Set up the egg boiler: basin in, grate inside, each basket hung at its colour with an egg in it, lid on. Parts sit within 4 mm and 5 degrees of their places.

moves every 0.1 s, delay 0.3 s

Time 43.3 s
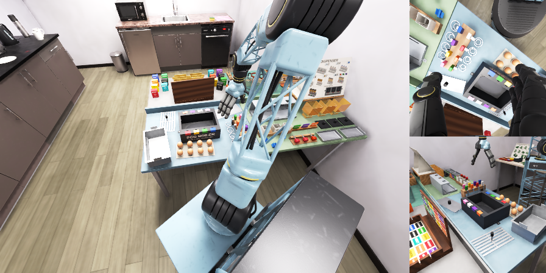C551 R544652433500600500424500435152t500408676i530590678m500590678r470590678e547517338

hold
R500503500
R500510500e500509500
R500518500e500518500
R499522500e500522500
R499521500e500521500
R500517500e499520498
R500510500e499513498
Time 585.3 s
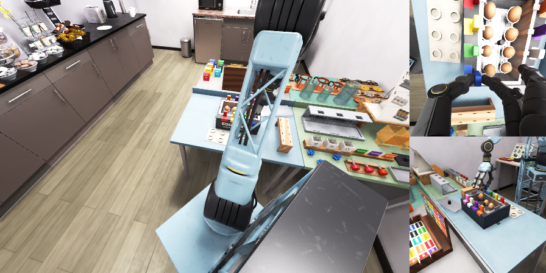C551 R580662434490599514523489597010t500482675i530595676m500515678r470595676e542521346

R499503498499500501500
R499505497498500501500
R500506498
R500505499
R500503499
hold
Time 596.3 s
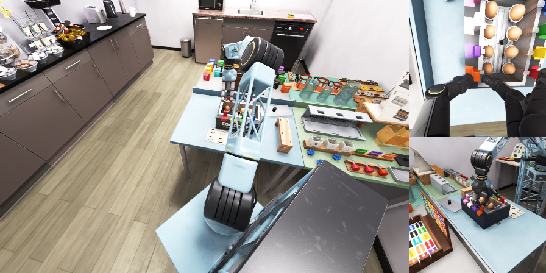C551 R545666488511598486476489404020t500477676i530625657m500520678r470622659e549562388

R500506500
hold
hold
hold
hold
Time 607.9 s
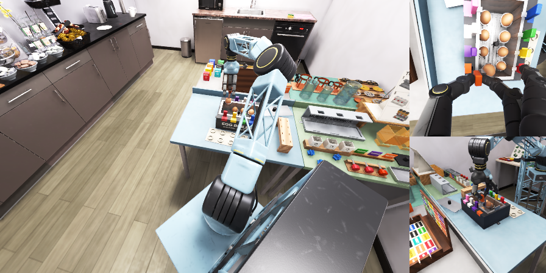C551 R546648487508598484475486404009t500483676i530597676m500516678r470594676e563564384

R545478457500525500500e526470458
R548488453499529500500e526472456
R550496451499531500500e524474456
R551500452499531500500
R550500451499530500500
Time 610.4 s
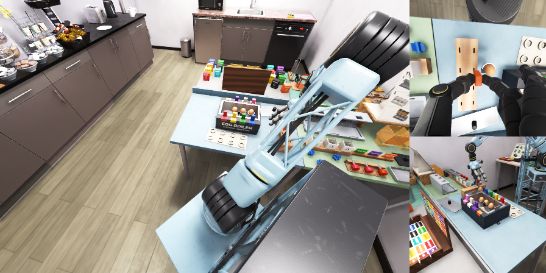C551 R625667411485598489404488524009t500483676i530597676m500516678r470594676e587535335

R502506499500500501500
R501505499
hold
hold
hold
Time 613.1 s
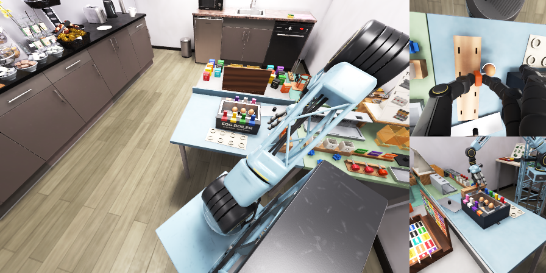C551 R626676410484598489404487524009t500483676i530597676m500516678r470594676e590539337

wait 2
R500500500t500513495i500499500m500480492
Rt500505498m500491497
Rt500499500i500501500m500500501
Ri500501500m500501500
Rt500499500
Rt500499500m500500499
Rt500498500m500501499
Rt500495500m500504499
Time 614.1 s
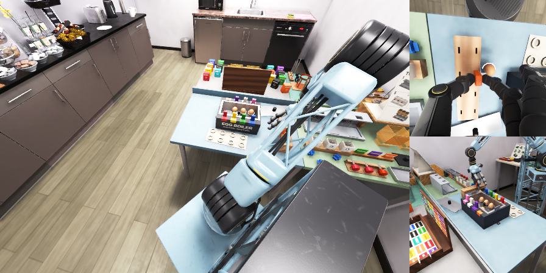C551 R626676410484598489404487524013t500482676i530598676m500518679r470594676e591539337

Rm500504499
Rt500497500m500503500
Ri500513492m500501500r500514493
Ri500520487m500499500r500517491
Ri500520487r500517490
Ri500515489r500516489
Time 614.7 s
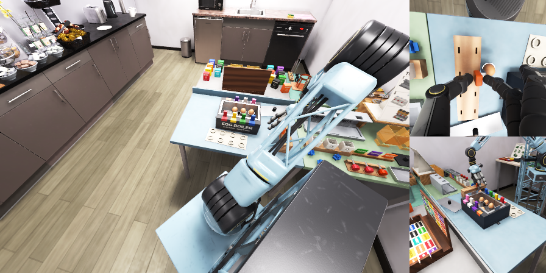C551 R626676410484598489404487524022t500477676i530599675m500522678r470597675e591539337

Ri500509493m500499500r500514490
Rt500499500i500506495m500501500r500511492
R500491499t500496500m500504500r500506495
R499480499500499500500t500492500m500507500
R498468500499492499500t500492500m500508500
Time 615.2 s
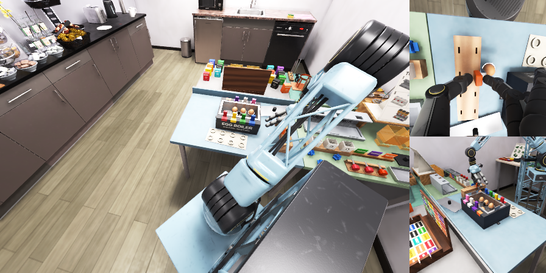C551 R626676410484598489404487524021t500477676i530623658m500521678r470623659e591539337

R496462502497484499500
R489469505496475499500
R483484505494467499500
R479496506494464497500
R479503506494463496500
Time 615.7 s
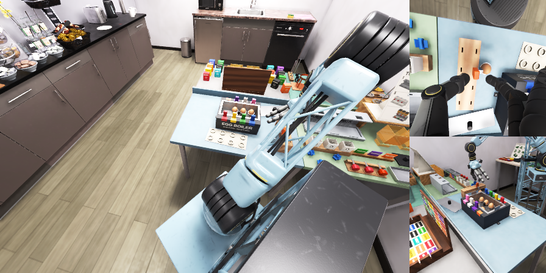C551 R624661411489598484401489503038t500469676i530624657m500530678r470623658e585533335

R480516505495463496500
R484531504496464496500e497505513
R490544502497467495500e502510515
R494551501498472495500
R496545501499479497500r500502498
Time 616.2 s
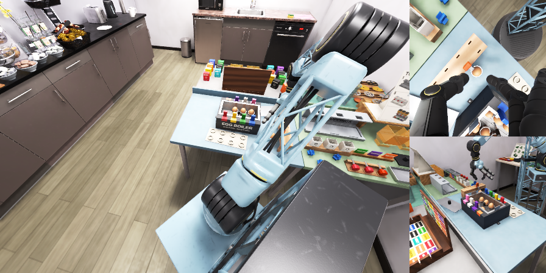C551 R615665413508596474417492445038t500468676i530624657m500530678r470623658e580533341

R498533500500487498500
R500517499500494498500
R500506499500498499500
hold
hold
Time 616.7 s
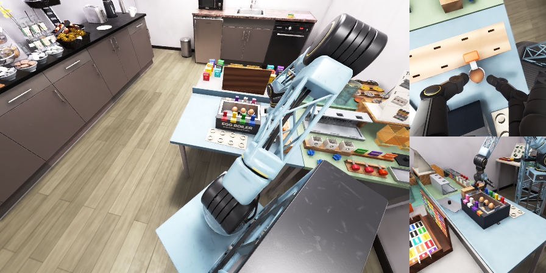C551 R613687413524594477446494416039t500468676i530624657m500530678r470623659e581539349

hold
R500506501
R500512501501500500500
R500515500
R500512499
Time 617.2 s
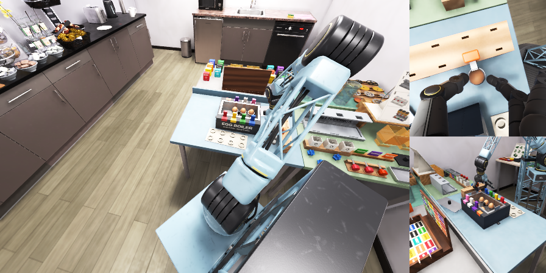C551 R613688414525594477446494416038t500468676i530624657m500530678r470623659e582540350

R500507500
R500503500
hold
hold
hold
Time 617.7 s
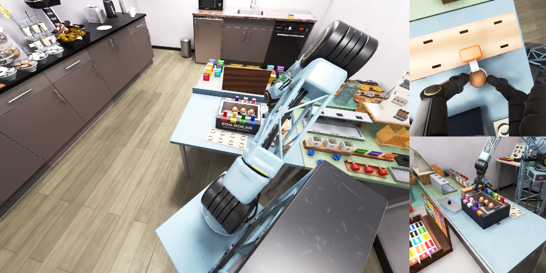C551 R613693414524594478446494416038t500468676i530624657m500530678r470623659e583542352

Rt500503500m500498500r500502498
Rt500506500m500495500
Rm500495500
Rt500501500m500499500
Rt500503498m500495498r500502498
Rt500506498i500497503m500490497r500499501
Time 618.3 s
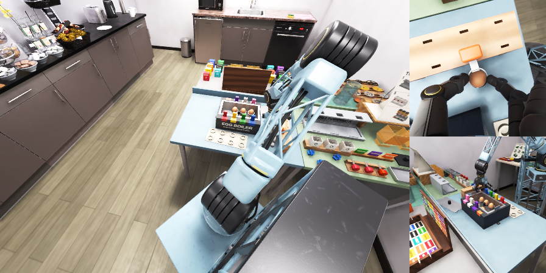C551 R613693413524594478446494416034t500471676i530624657m500528678r470622659e583542352

Rt500509497i500492507m500487496r500494505
Ri500491508r500492507
Ri500491507r500491507
Ri500491506r500492506
Ri500493505
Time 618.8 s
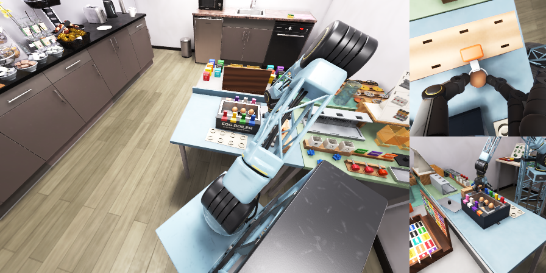C551 R613693413524594478446494416032t500472676i530618663m500527678r470617663e583542352

Ri500492505r500497502
R500499500i500492505
R500498500
R500497499502500501500i500495503r500499500
R501498499504500503500
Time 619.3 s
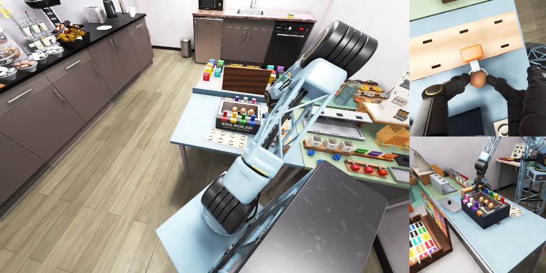C551 R613693413524594478446494416032t500472676i530608670m500527678r470609670e583542352

R502498498505500504500i500497501r500498501
R501499498504500504500r500495503
R500500499503500502500i500498501r500494504
R500501500501500501500i500496502r500495503
R500502500
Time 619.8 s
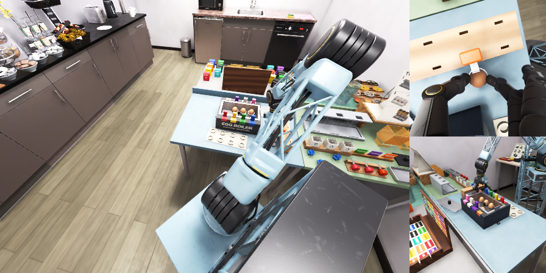C551 R613692413520597484446497416032t500472676i530600674m500527678r470606671e585540347

R500502499i500497501r500500499
Rr500500499
R500500500i500498500r500499500
Rr500495502
hold
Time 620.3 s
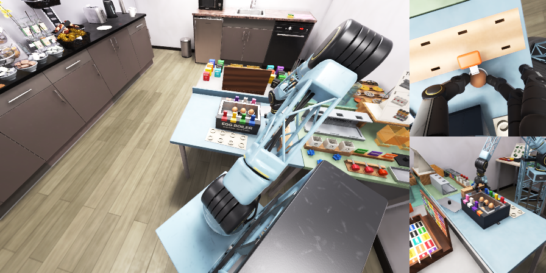C551 R613693413519597485446497416032t500472676i530596676m500527678r470601674e585541347

Rm500487496r500495502
hold
hold
R500500500500499500500
R500500499500498500500
R500500499500496500500
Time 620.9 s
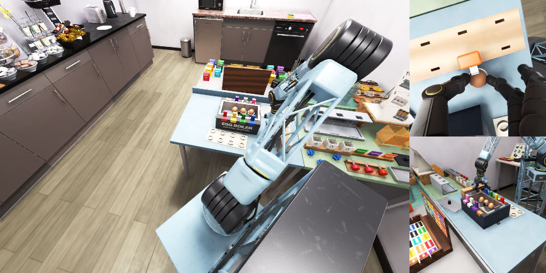C551 R613693413519597485446497416032t500472676i530594676m500527678r470595676e585541347

R500500500500494500500
hold
hold
R500500500500502500500
R500501500500504500500
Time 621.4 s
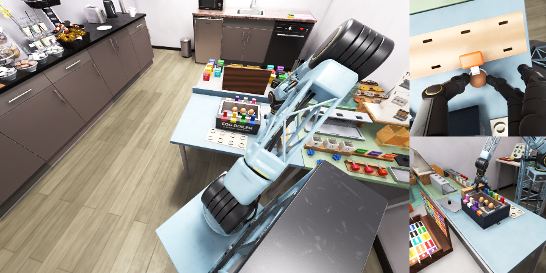C551 R613693413520597486452497412032t500472676i530594676m500527678r470595676e586540346

hold
R500500500
hold
hold
hold
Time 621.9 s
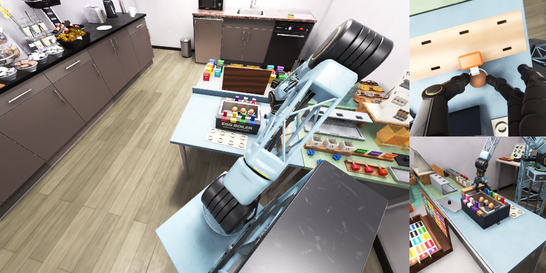C551 R613693413519597485449497414032t500472676i530594676m500527678r470595676e586541347

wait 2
R500500500500499500500
R500500499500497500500
R500501499500496500500
hold
R500500500500502500500
R500500500501505500500e503502499
hold
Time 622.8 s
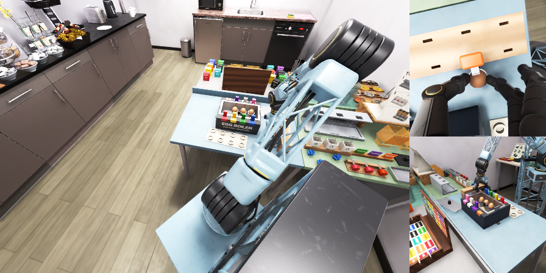C551 R614693413520597486453497412032t500472676i530594676m500527678r470595676e586540346

R500500500500501500500
hold
hold
hold
hold
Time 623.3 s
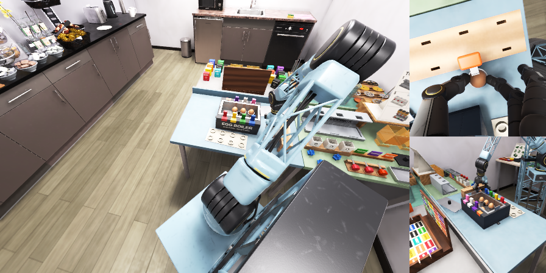C551 R614693413519597485449497414032t500472676i530594676m500527678r470595676e586541346

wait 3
Rt500504499m500494498
Rt500499500m500499500
Rm500501500
Rt500499500
Rt500499500m500501500
Rt500498500i500502499m500501500r500502499
Rt500496500m500503500
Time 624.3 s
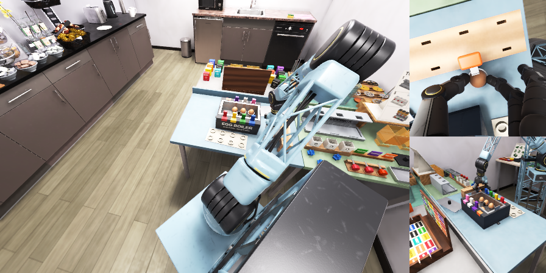C551 R614693413519597485449497414035t500471676i530594676m500529678r470595676e586541346

Rt500496500m500503500
Ri500509496m500502500r500509496
Ri500519490r500518490
Ri500518490r500520488
Ri500516489r500516489
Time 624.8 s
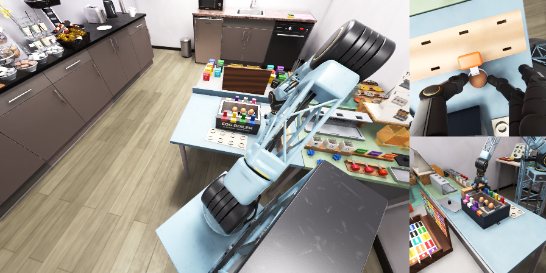C551 R614693413519597485449497414042t500466676i530600674m500532678r470601673e586541346

Ri500512491r500512491
Ri500509492r500508493
Ri500506495
hold
Rr500505496
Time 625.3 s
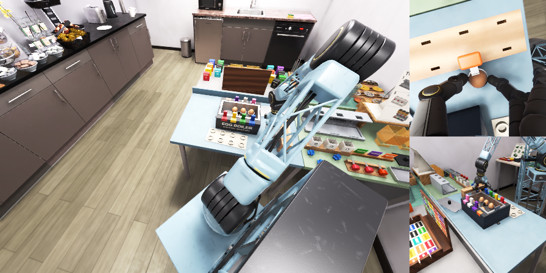C551 R614693413519597485449497414042t500466676i530622659m500532678r470623659e586541346

R500496500i500505496r500505496
R500488500
R500478500500503501500i500502498
R500470499501507503500
R502460499503514505500
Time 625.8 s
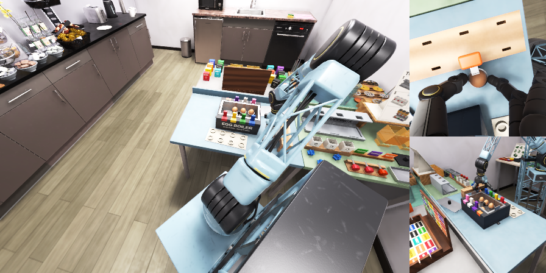C551 R613691413519597485449497414042t500466676i530624658m500532678r470624658e586540345

R503449499505521507500
R504448497506526509500
R507458493508530511500e491482474
R510473491510531510500e485483481
R512486489511532509500e485485485
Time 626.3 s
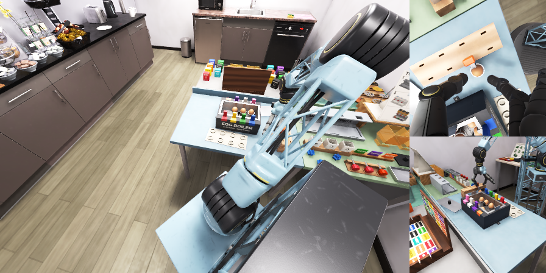C551 R615666412503599489422496437042t500466676i530624657m500532678r470625657e583530332

R514495487512532507500e485487488
R515499486513531505500e485487487
R512503487513529504500e486489489
R511507488512527502500e490491491
R508511492509522501500e493495495
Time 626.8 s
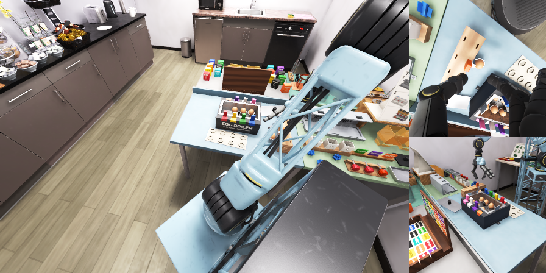C551 R621661406491599514401492490042t500466676i530624657m500532678r470625657e574522324

R504514495506515500500e497499500
R501512498504508500500e500500501
R501506499502503500500e501500500
R500501499e500500499
Re500500499
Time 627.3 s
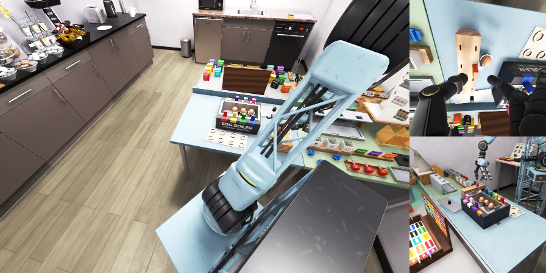C551 R624666404496596528402490519042t500466676i530624657m500532678r470625657e571520322

hold
hold
R501501503495500501500t500502500m500498500
R501503505491500502500t500506500m500495500
R501505508489500502500t500509500m500491500
R501504508488500502500t500505500m500495500
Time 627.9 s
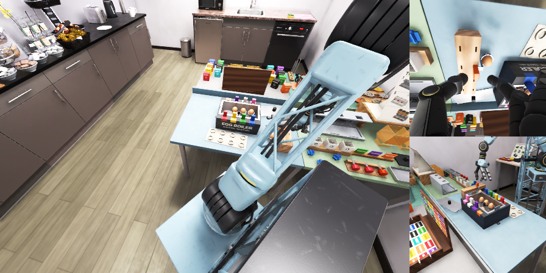C551 R624667404495596527402490520042t500466676i530624657m500532678r470625657e571520324

R501503508487500503500t500505500m500495500
R502504508487500503500t500502499m500498499
R502505507487500502500t500505499i500497503m500493498r500498502
R501505508488500502500t500503500i500500499m500498500r500500499
R501508507490500502500t500502500i500499500m500498500r500499500
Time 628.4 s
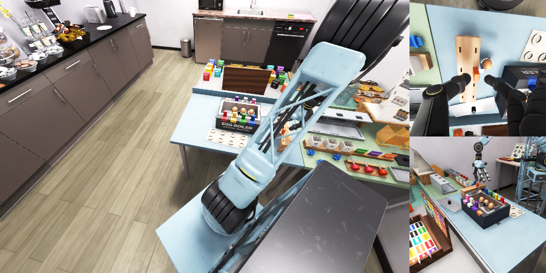C551 R625669407491599507403489521027t500474676i530624657m500524678r470625657e572527337

R502511505492500502500t500504499i500498501m500495499r500498502
R501514502t500501500i500503497m500500501r500503497
R499514502t500503499i500504496m500496499r500504497
R499509499t500499501i500505496m500503501r500505496
Ri500505496
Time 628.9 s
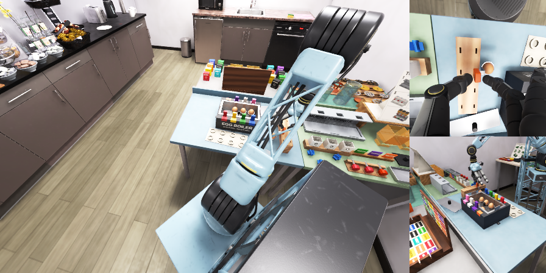C551 R626673410487599489403489523018t500478675i530618663m500519677r470620661e575535349

hold
R500499500i500504496
Rr500502498
Ri500502498
R500498500t500498500i500505496m500502500
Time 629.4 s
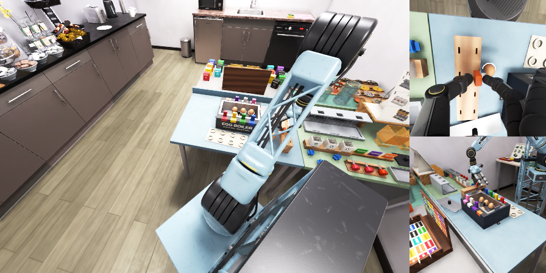C551 R626676410487599489403490523020t500477676i530622659m500521678r470623658e576536349

R500489500t500495500i500503497m500505500
R499478500500498500500t500491500i500503497m500508500
R498466500499491500500m500507500
R495462501498482500500
R489472503497472500500
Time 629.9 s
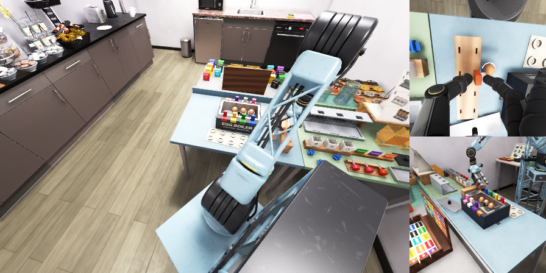C551 R625673410487599489403490523026t500474676i530624658m500524678r470623659e574534348

R484487505497466500500m500501500
R481498506497464500500
R481505505497464500500
R483518504497464499500
R486532504497464498500
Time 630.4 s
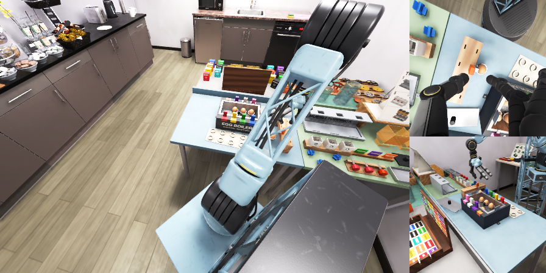C551 R621660411494598481403490478038t500468676i530625657m500530678r470623659e568529345

R491545503497468498500
R496551501498473498500
R499543500499481499500
R499529499500488499500
R499514500501494499500
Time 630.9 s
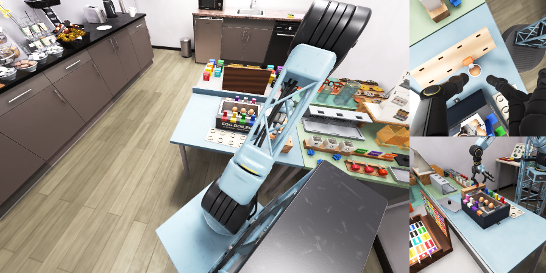C551 R614678413511597477439488422038t500468676i530625657m500530678r470623659e569534352

hold
hold
hold
hold
R500506500
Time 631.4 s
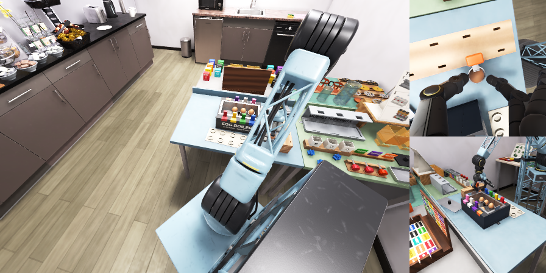C551 R614686413515597479449489415038t500468676i530625657m500530678r470623659e570537355

R500512500
R500514500
R500512500
R500507500
hold
hold
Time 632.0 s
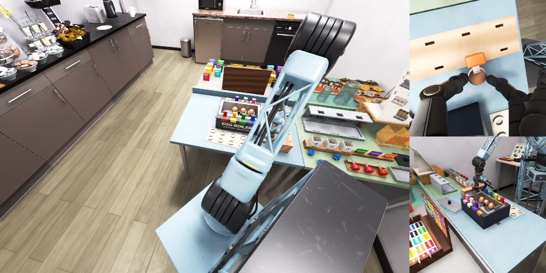C551 R614692413514597479448489415038t500468676i530625657m500530678r470623659e571539357

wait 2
Rt500504500m500497500r500502498
Rt500506500m500495500
hold
Rt500502500m500495500
Rt500502499i500499501m500496499r500502498
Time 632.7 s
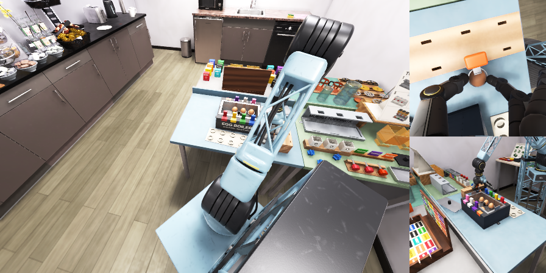C551 R614692413514597479448489415034t500470676i530625657m500528678r470622659e571540358

Rt500505498i500494505m500492497r500499500
Rt500508497i500493506m500488496r500495504
Ri500492506r500493506
Rt500509498i500492506r500494505
Ri500492506r500495503
Rt500508498i500492505r500495503
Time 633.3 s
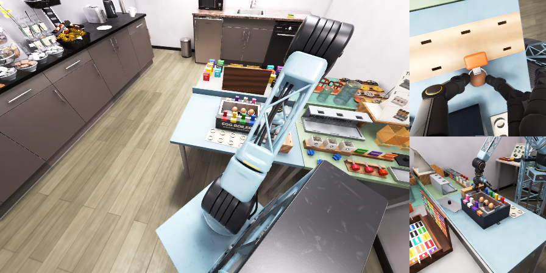C551 R614692413514597479448489415030t500472676i530617663m500526678r470614666e571540358

Ri500492505m500488497
Ri500492505
Ri500492505r500504497
R500499499i500492505
R500498499502500499500i500492504
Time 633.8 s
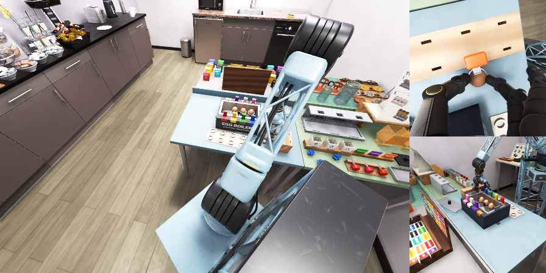C551 R614692413514597479448489415030t500472676i530607670m500526678r470603673e571540358

R499498498505500498500
R499499498507500498500
R499500497507500498500t500509498i500497501m500489497
R500500498505500498500
R499500499503500499500
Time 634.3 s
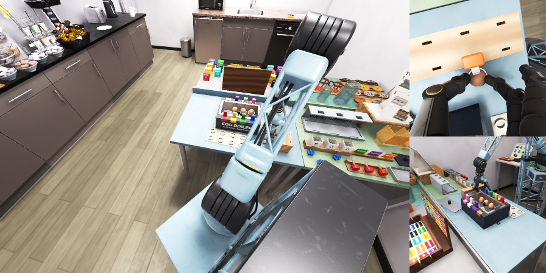C551 R614692413517598486448497415028t500473676i530596675m500524678r470602674e570537355

R499502500
R500502500
hold
R500502499
hold
hold
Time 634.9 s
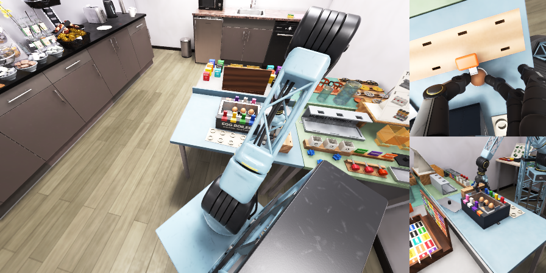C551 R613692413518598490448501415028t500474676i530595676m500525678r470602674e569535354

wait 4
R500502499501498500500t500507498m500489497r500506496
R500502499502496499500m500490497
R500502498501496500500t500506498m500491497
R500502499500496500500
R500502499500500500500t500506498i500501500m500492497
R500501499500503500500m500493498r500506496
R500501500500503500500t500506498i500502499
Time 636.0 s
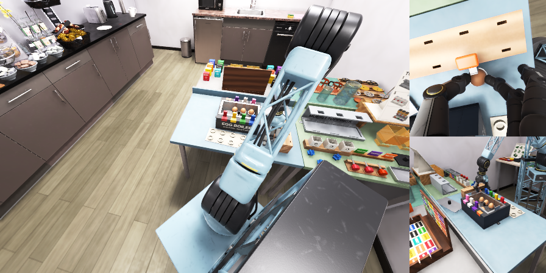C551 R613692412519598492452502412028t500473676i530595676m500524678r470603674e569534352

Ri500502499r500507496
hold
Ri500502499
Ri500502499r500503498
Rr500501499
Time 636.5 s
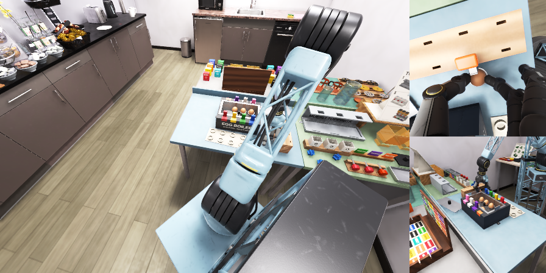C551 R613692412519598492450503413028t500473676i530597675m500525677r470606671e568534353

hold
hold
Ri500501499r500498501
Rr500497502
hold
Ri500501500r500497502
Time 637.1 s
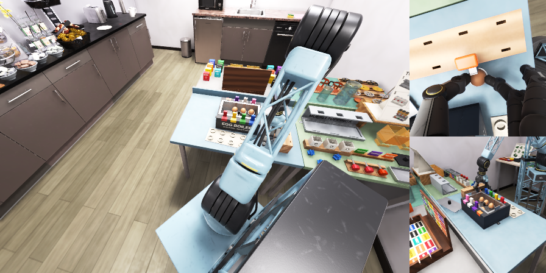C551 R613692412519598492450503413028t500473676i530599674m500525677r470608670e568534353

R500501499
R500501499501498500500
R500501498503497499500
R499501497504496498500
R499501498504496498500
R500501499502500499500
R501501499501504500500
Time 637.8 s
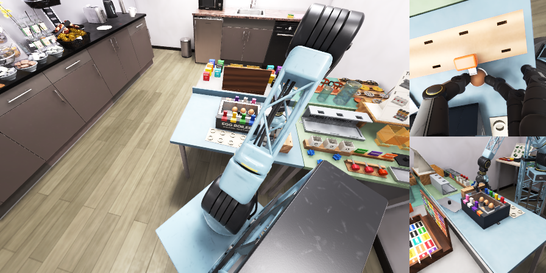C551 R613692412521598496454507412028t500473676i530600674m500524677r470605672e568533351

hold
hold
hold
hold
hold
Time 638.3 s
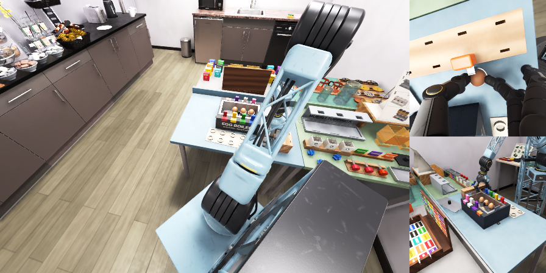C551 R613692412521598498452509413028t500473676i530600674m500525677r470605672e567532351

hold
hold
hold
R500500500
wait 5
Rt500503499m500497499
Rt500501500m500499500
Rt500499500m500501500
Rt500499500
Rt500499500m500501500
Rt500498500m500501500
Rt500494500i500502499m500505500r500501499
Rt500494500i500513492r500510493
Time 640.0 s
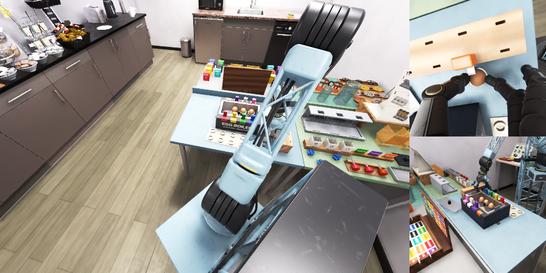C551 R613692412521598498452509413031t500471676i530600674m500526678r470605672e567532351

Ri500516490r500513491
Rt500498499i500516489r500514490
Rt500500499i500513491r500511491
Rt500501500i500510493m500501500
Ri500506495r500504496
